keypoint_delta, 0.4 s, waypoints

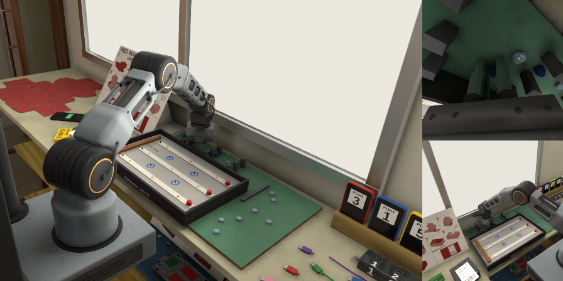R -1 672 1192, 0 100 0, 100 0 -2, 14. Base. Camera 698, 3 47 88, 100 -6 0

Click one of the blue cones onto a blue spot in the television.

R500482500514500500486500501 B500500500
